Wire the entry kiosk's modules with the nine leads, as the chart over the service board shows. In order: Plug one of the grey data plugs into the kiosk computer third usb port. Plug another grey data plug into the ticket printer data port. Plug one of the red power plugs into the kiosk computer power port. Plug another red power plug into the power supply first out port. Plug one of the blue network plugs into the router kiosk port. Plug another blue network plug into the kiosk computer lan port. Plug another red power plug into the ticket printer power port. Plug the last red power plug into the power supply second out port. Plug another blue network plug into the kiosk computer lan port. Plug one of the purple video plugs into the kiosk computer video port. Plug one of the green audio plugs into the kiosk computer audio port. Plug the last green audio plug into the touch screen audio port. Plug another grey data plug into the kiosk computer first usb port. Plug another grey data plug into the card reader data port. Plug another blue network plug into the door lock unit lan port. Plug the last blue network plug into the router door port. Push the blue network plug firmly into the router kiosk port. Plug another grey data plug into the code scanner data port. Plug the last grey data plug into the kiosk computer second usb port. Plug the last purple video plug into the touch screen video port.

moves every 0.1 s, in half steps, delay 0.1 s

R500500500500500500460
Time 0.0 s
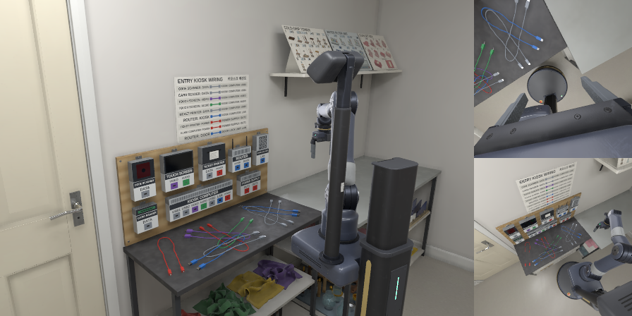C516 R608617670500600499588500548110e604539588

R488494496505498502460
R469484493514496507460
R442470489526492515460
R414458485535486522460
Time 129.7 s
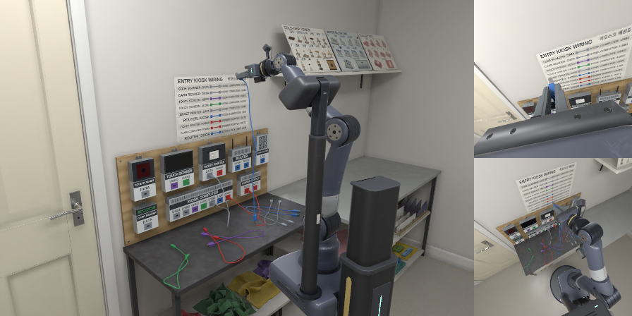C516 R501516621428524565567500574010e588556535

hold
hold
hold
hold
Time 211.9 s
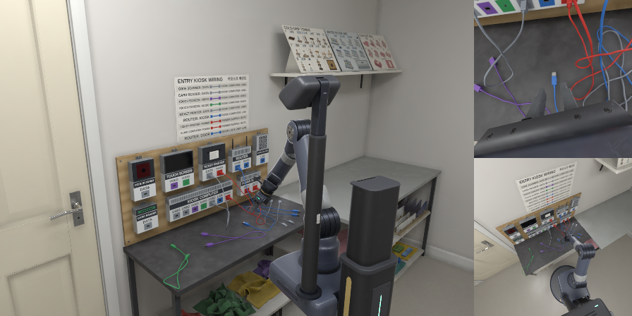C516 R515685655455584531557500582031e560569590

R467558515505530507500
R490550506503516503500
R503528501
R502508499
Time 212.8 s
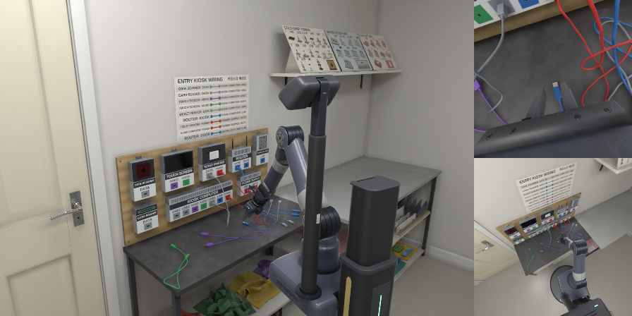C516 R511696657458582539568500573031e554575597

R508534499
R504536500
R503528501
R502518499
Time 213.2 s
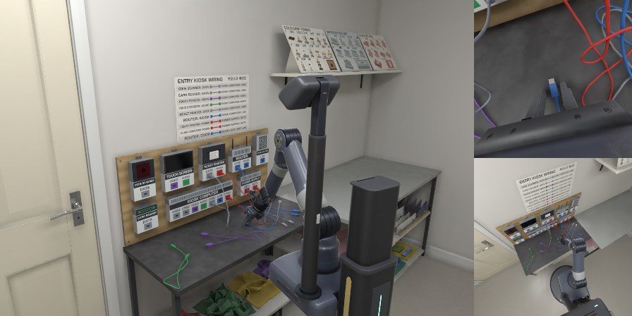C516 R512704658458582539568500573031e552579601

hold
R502502499500498500500
hold
R502498499500500500469
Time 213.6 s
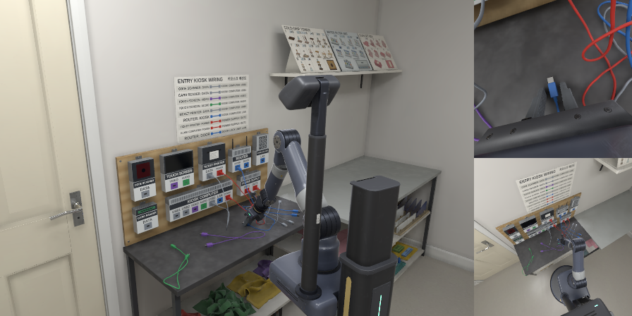C516 R512705657458582539568500574030e552580602

hold
hold
R500500500
hold
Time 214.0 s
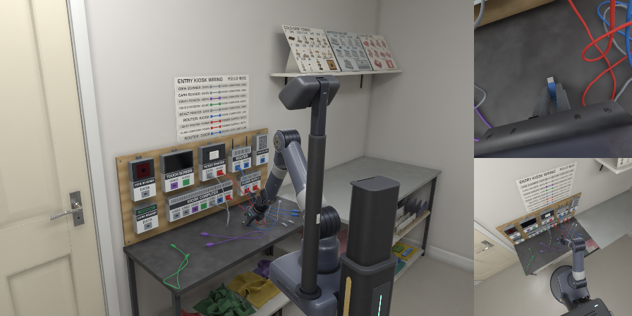C516 R512705658458582539568500573014e552580602

hold
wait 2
R500478500
R498454501
R487436510501500502500
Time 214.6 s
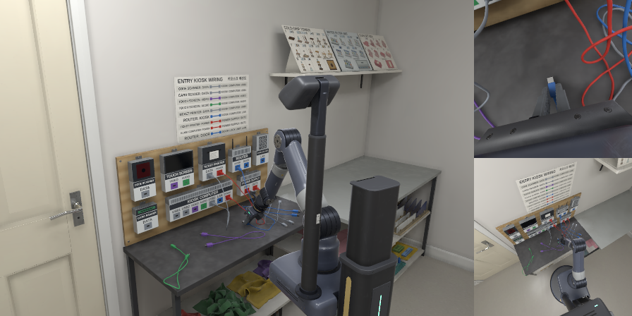C516 R511700658458582539568500574013e553577599

R475428519501502502500
R458432530501504502500
R434446551503508503500
R416466569503510503500
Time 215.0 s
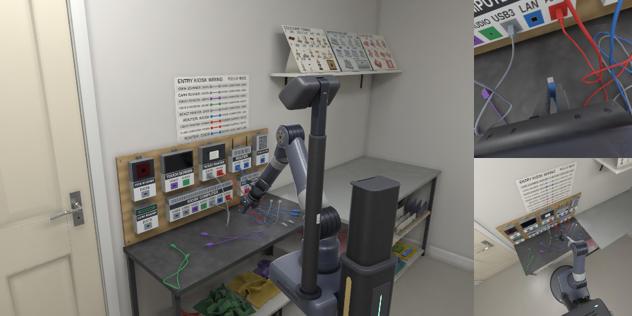C516 R502687665458581541570500571013e552574594

R410484576
R421494571501504502500
R443498556
R467498535
